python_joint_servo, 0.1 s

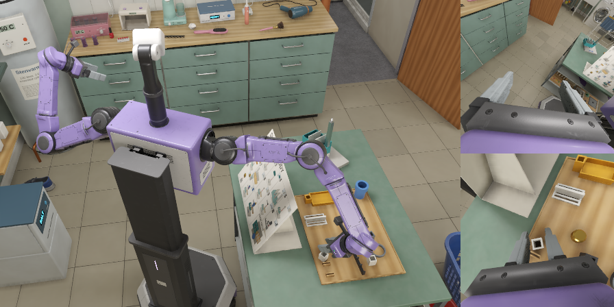R joints 141 73 -87 69 79 -107 28, 26 -644 84, 30 56 -78, 88 -47 0, 33. L joints 146 126 87 121 74 124 -63, 315 452 419, 61 -50 -62, -57 -82 10, 94. Torso joints 833. Base. Camera -881 -658 1419, 65 28 -70, 36 -93 -3
right.servo_j([2.465, 1.282, -1.513, 1.203, 1.372, -1.867, 0.482])
right.gripper.move(0.033)
left.servo_j([2.544, 2.207, 1.511, 2.117, 1.299, 2.158, -1.096])
left.gripper.move(0.094)
torso.move(0.833)
base.move(0.000, 0.000, 0.000)

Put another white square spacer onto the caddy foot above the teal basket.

right.servo_j([2.462, 1.310, -1.520, 1.160, 1.367, -1.883, 0.471])
